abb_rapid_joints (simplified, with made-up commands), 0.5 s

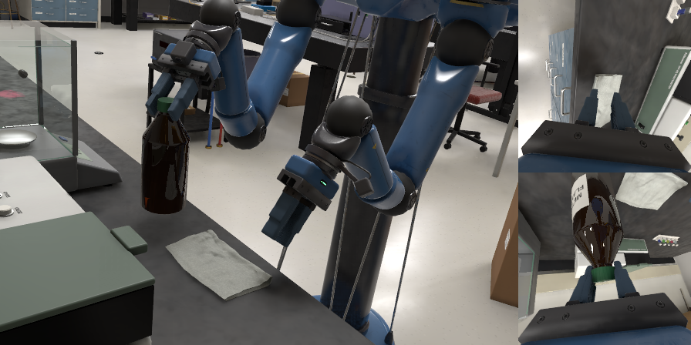R joints -12 40 113 -1 -103 0, 677 -90 230, 75 15 -65, -20 98 0, 35. L joints -4 28 109 5 -101 -98, 653 156 79, 57 -12 -81, 78 -22 58, 26. Torso joints 597. Camera 1313 541 492, -77 -51 -38, -59 80 12
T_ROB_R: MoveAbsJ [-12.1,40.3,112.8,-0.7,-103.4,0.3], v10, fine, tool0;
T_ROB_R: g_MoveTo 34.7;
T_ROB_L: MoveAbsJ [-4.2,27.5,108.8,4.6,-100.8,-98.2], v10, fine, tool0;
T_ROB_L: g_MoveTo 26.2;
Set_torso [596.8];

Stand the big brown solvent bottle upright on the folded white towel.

T_ROB_R: MoveAbsJ [-20.8,45.0,101.5,-0.3,-96.3,0.2], v300, fine, tool0;
T_ROB_R: g_MoveTo 0.0;
T_ROB_L: MoveAbsJ [-4.3,27.5,108.9,4.6,-100.8,-98.2], v10, fine, tool0;
